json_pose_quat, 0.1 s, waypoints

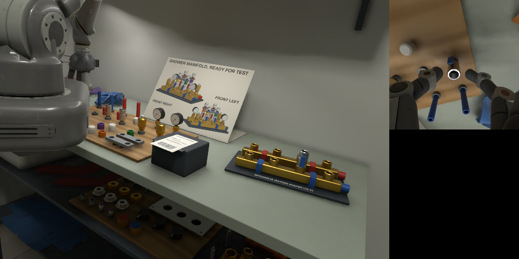R 137 645 76, 0 1 -100, -29 96 1, 41, tips 0 -33 176, 30 125 157, 0 31 178, -30 125 157. Camera 172 -561 330, 36 88 -30, 93 -34 12
{"arm": {"position": [0.137, 0.645, 0.076], "rotation": [0.001, 0.146, -0.989, -0.007], "gripper": 0.041, "thumb": [0.000, -0.033, 0.176], "index": [0.030, 0.125, 0.157], "middle": [0.000, 0.031, 0.178], "ring": [-0.030, 0.125, 0.157]}}

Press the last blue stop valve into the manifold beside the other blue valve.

{"arm": {"position": [0.137, 0.645, 0.069], "rotation": [0.001, 0.146, -0.989, -0.008], "gripper": 0.018, "thumb": [0.000, -0.021, 0.176], "index": [0.030, 0.125, 0.156], "middle": [0.000, 0.019, 0.178], "ring": [-0.030, 0.125, 0.156]}}
